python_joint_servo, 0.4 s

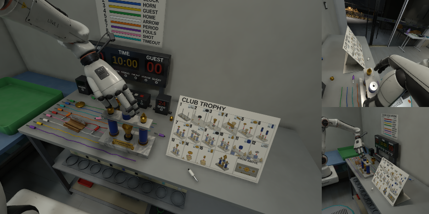R joints -19 11 106 -64 101 132, 543 6 253, 32 -15 -93, -59 -80 -8, 111, tips 22 2 177, 33 135 179, 9 135 178, -14 57 94, -31 56 85. Torso joints 574. Base. Camera 92 -240 634, 77 16 -62, 26 -96 8
arm.servo_j([-0.339, 0.195, 1.849, -1.116, 1.768, 2.299])
arm.gripper.move(0.111)
arm.move_thumb(0.022, 0.002, 0.177)
arm.move_index(0.033, 0.135, 0.179)
arm.move_middle(0.009, 0.135, 0.178)
arm.move_ring(-0.014, 0.057, 0.094)
arm.move_little(-0.031, 0.056, 0.085)
torso.move(0.574)
base.move(0.000, 0.000, 0.000)

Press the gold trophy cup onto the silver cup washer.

arm.servo_j([-0.361, 0.145, 1.859, -1.138, 1.660, 2.096])
arm.gripper.move(0.078)
arm.move_thumb(0.022, 0.019, 0.177)
arm.move_index(0.033, 0.117, 0.178)
arm.move_middle(0.009, 0.115, 0.178)
arm.move_ring(-0.014, 0.057, 0.093)
arm.move_little(-0.030, 0.055, 0.084)
